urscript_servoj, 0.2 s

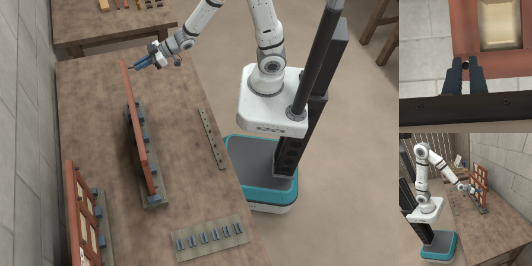R joints -7 13 135 -28 -36 16, 596 130 313, 82 38 -42, -42 91 0, 9. Torso joints 551. Base. Camera 177 1111 1334, 9 -56 -82, -99 -16 0
servoj([-0.1266, 0.2339, 2.3563, -0.4900, -0.6265, 0.2751])
rq_move(234)
set_torso([0.551])
set_base([0.000, 0.000, 0.0000])

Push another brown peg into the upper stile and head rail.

servoj([-0.1328, 0.2422, 2.3477, -0.4818, -0.6233, 0.2711])
rq_move(255)
